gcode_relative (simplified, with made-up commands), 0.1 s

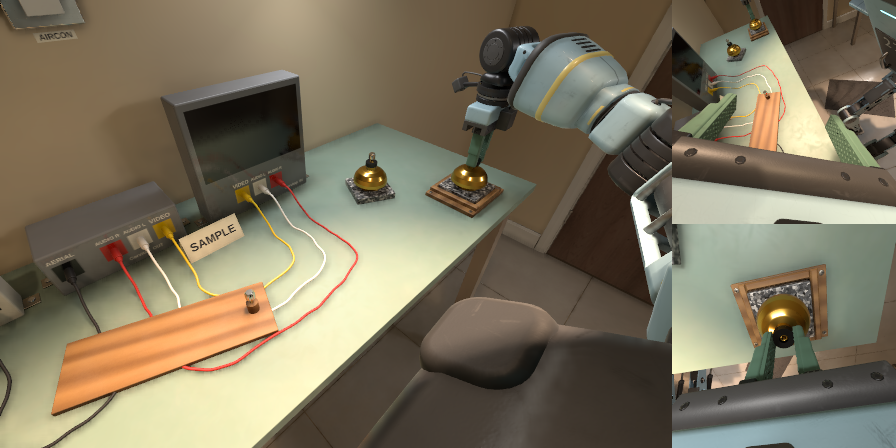R 416 -714 895, -1 0 -100, -2 -100 0, 23. L 453 90 1083, -17 -85 -51, -81 41 -42, 110. Base. Camera 202 -61 1224, 54 -55 -64, -72 -70 0

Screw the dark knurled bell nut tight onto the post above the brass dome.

T1 G91 G1 X0.0 Y0.0 Z0.0 A0.0 B0.0 C0.0 S0.0
